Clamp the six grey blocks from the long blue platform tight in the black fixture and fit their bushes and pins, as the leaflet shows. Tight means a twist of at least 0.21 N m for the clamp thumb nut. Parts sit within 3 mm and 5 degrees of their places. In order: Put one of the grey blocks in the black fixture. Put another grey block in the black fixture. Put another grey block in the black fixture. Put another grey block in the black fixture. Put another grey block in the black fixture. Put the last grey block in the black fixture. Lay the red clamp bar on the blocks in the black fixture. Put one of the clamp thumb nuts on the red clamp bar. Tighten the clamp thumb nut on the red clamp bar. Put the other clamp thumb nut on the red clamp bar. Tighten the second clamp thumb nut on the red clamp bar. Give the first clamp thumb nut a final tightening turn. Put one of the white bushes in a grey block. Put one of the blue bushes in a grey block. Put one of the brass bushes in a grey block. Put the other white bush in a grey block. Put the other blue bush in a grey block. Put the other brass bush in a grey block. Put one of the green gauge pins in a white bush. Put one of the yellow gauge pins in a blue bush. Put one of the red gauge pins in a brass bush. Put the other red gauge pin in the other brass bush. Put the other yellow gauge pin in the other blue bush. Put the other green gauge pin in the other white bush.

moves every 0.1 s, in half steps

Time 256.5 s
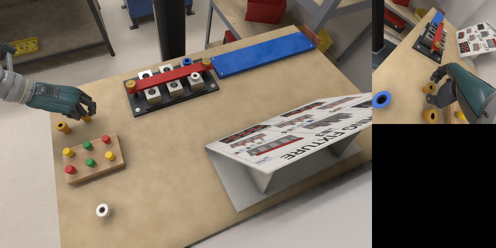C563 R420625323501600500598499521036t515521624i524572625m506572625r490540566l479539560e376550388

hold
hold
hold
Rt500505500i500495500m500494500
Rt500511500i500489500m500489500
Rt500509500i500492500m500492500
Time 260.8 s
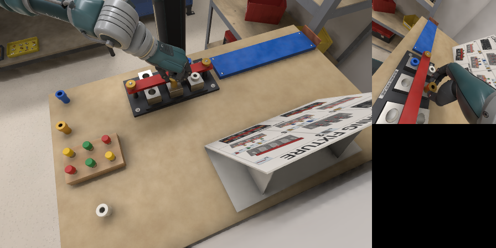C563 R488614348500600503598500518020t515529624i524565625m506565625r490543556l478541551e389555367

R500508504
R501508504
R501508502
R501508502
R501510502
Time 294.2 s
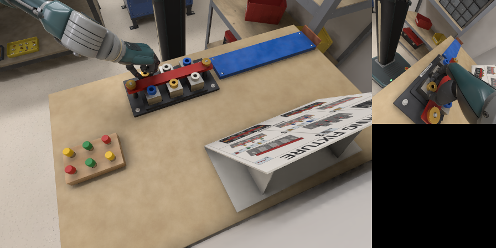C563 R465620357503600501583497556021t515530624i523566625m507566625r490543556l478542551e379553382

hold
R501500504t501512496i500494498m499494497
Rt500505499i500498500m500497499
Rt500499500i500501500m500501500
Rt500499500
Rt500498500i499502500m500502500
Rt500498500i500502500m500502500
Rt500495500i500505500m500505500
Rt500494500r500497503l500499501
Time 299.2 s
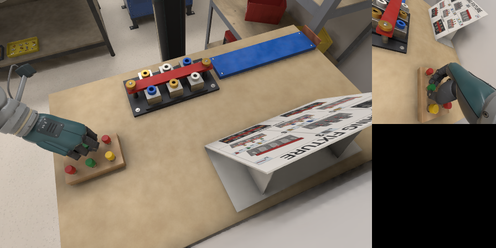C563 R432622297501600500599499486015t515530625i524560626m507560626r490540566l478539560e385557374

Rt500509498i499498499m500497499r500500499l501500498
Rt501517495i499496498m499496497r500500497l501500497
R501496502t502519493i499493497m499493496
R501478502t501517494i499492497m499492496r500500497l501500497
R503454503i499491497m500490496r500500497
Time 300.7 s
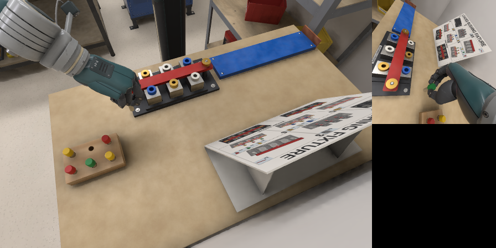C563 R463602322500600500600500493011t516534624i524560625m506561625r490542557l479540552e381553378

R582498567500492500500
R582498567500492500500
R582500567500494500500e516508474
R582500567500494500500e522508468
R582498567502494499500e531510460
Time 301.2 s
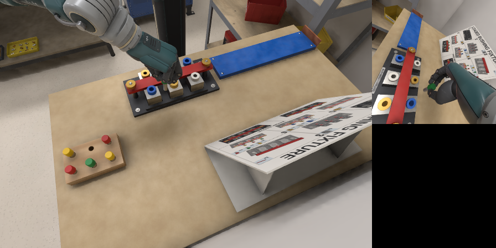C563 R485602340499600500600501500011t516534624i524560625m506561625r490542556l478541551e386556371

R582500567502494499500
R579500565499494498500
R574504561499496498500
R558506548
R538508532500498500500
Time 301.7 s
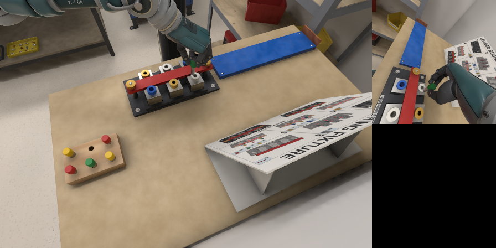C563 R503604354500600500600500503011t516534624i524560625m506561625r490542556l478541551e398561359

R517506517
hold
hold
hold
hold
R501504504499500496500
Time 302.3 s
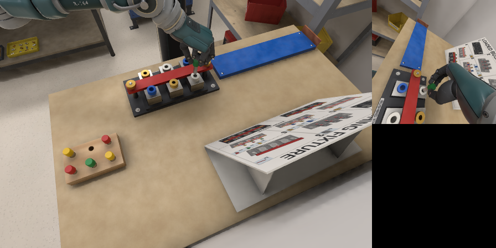C563 R504604355500600500600500504011t516534624i524560625m506561625r490542556l478541551e400562357

R500508504498500494500
R497510503498500494500
R497508503499500496500
R499506503
R503504501
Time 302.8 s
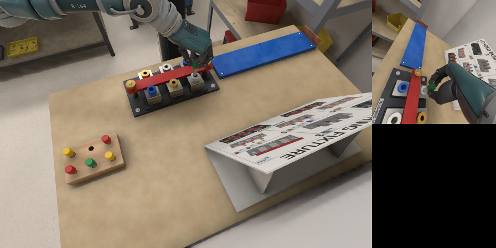C563 R504606356503600499600497504011t516534624i524560625m506561625r490542556l478541551e397562360

R504506500
R503506501
R501506504
R501508504
R501508504
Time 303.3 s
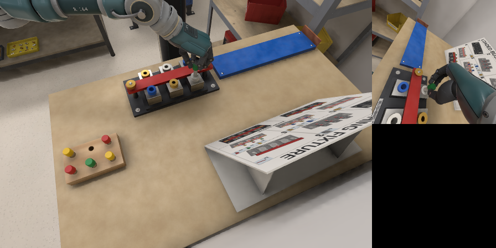C563 R504608355504600499600496504011t516534624i524560625m506561625r490542556l478541551e397563360

R501510502
R501510502
R501510504
R501508504
R501508504
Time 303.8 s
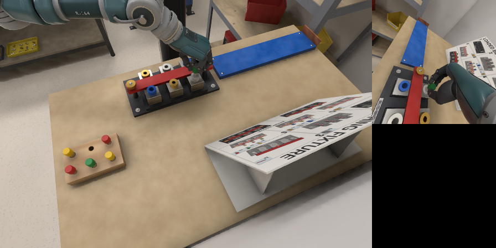C563 R504611355503600499600497504011t516534624i524560625m506561625r490542556l478541551e397564360

R501510504
R501510504
R501510502
R501510502
R501510502
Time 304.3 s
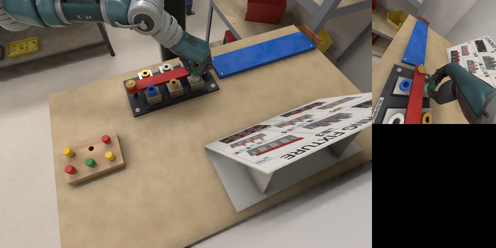C563 R504614355503600499600497504011t516534624i524560625m506561625r490542556l478541551e397565360

R501508504
R503508503
R503506503
R501502502
hold
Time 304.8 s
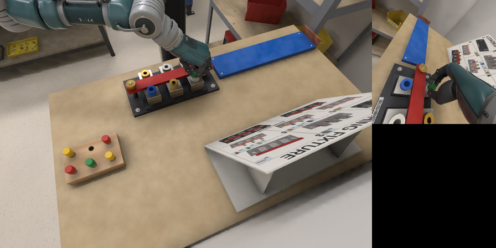C563 R504616355504600499600497504011t516534624i524559625m506560625r490542556l478541551e398566360

hold
Rt501513496m500491496r500501499l500501500
Rt501506498i499497499m500496498
Rt500499500i500501500m500501500r500499500l500499500
Rt500499500r500499500l500499500
Rt500499500i500502500m500502500
Rt500498500i500502500m500502500
Rt500496500i500505500m500505500r500500501l501500501
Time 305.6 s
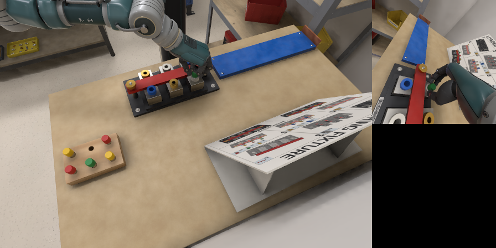C563 R504616355504600499600497504016t516531624i524562625m506563625r490542556l478541551e397566360

Rt500494500i500506500m500506500r500499504l501498502
Rr500499503l501499505
Ri499503500m500502500r500499507l500499504
Rl500500503
R501482502l500500502
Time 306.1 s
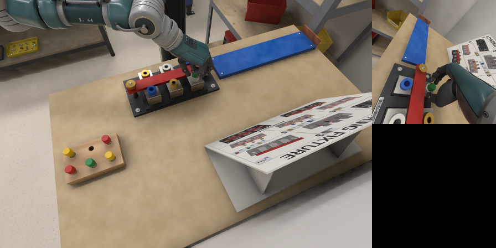C563 R504616355504600499600497504028t515525624i524568625m507568625r490540563l478539556e397566360

R498462501r500500502
R484446481r500500502l500500502
R464442458500502500500
R446456440500506500500l501500502
R435476429501506502500
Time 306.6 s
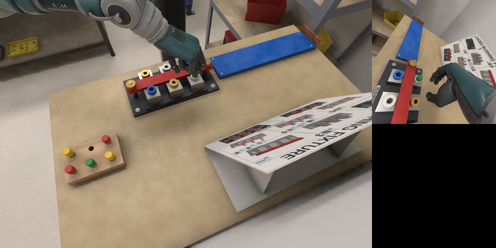C563 R497604347504600499600496502028t515525624i523568625m506568625r490540566l478539558e392560364

R433492423501506502500
R433498423501506502500
R433500423499506503500
R433498423499506503500
R431498424501506502500
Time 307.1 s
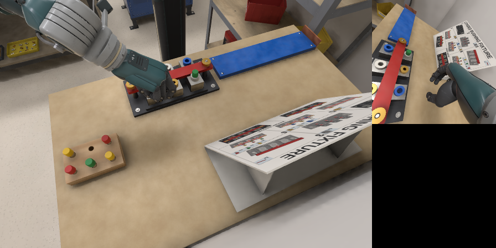C563 R476603323503600500600497496028t515525624i523568625m506568625r490540566l479539559e387557370

R433498423501506502500e498492501
R433498423499508503500
R433498423499508503500
R432504426501506502500
R434510425501504502500
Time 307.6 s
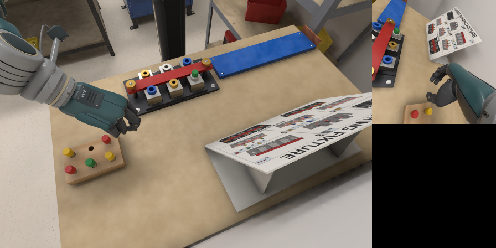C563 R458603302502600500599498490028t515525624i523568625m506568625r490540566l479539559e388557369

R441528433501504502500
R450546444499506503500
R468550463499504503500
R486544486
R497526499
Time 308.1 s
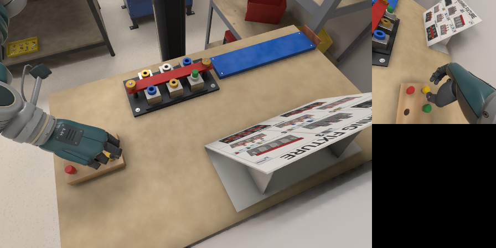C563 R448614290501600501599499487028t515525624i523568625m506568625r490540566l479539559e392561365

hold
R501500502
hold
hold
R501504504500502500500
R502512506
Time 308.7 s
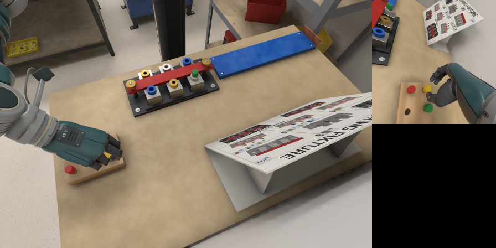C563 R448616290501600500599499487028t515525624i523568625m506568625r490540566l479539559e392561365

R501524504
R501532504
R501526504
hold
hold
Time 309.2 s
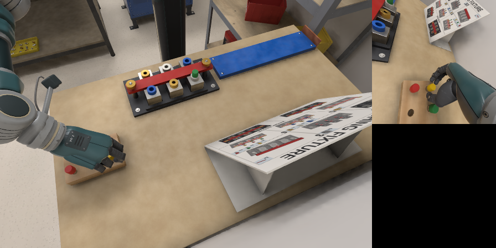C563 R448622290501600501599499486028t515525624i523568625m506568625r490540566l479539559e393563365

hold
Rt500504500i500496500m500495500
hold
Ri500496500m500495500
Rt499503500i500496500m500495500
Rt499503500i500496500m500495500
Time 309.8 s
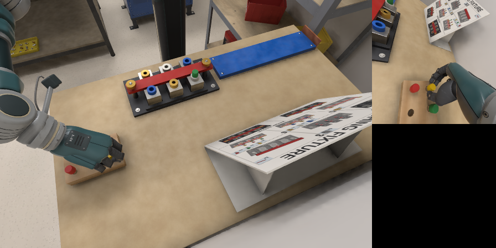C563 R448622290501600500599499486019t515529624i523564625m506563625r490540566l479539559e392563365

Rt500503500i500496500m500494500
Rt500501500i500496500m500499499
Rt500499500i500496500m500500499
Rt500505499i500499500m500496499
Rt501512497i499497499m499493498r500500498l500500498
